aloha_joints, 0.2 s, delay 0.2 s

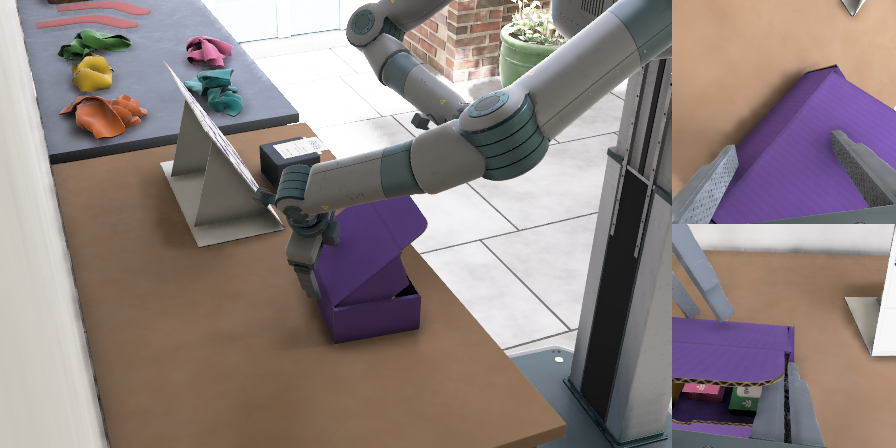R joints 52 21 -114 117 -9 -98 116, 509 -58 126, 80 -1 -61, -6 -100 -5, 2. L joints 67 22 -100 62 112 -60 -6, 629 66 101, -24 -44 -87, -51 -71 49, 103. Torso joints 905. Base. Camera 937 1283 959, -23 -82 -52, -96 27 -1
[1.177, 0.375, -1.737, 1.074, 1.955, -1.052, -0.109, 0.80, 0.914, 0.370, -1.993, 2.042, -0.154, -1.717, 2.026, 0.01, 0.905, 0.000, 0.000, 0.000]

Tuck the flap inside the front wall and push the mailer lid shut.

[1.170, 0.362, -1.739, 1.057, 1.956, -1.050, -0.121, 0.80, 0.921, 0.374, -1.999, 2.094, -0.142, -1.761, 1.992, 0.14, 0.905, 0.000, 0.000, -0.001]
